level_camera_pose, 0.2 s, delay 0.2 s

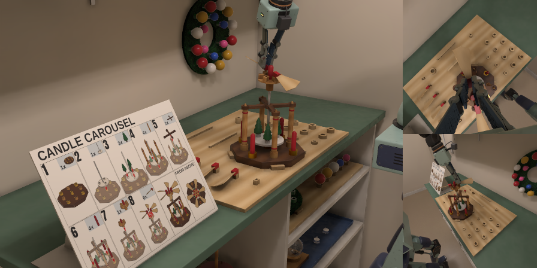R 190 347 1551, -13 94 33, 92 -1 39, 11. Base. Camera 649, 0 35 94, 100 0 0
R547587638487594533592499539011 B500500500

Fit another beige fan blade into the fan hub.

R547589639490596525592499539000
